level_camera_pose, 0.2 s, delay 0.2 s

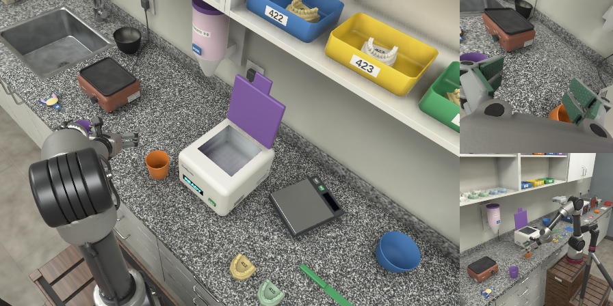R -282 907 748, 10 51 85, 99 -1 -11, 112. Camera 1073, 7 80 60, 100 -9 0
R430727437510551585599499489112

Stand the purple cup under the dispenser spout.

R407739441493553584600500508112
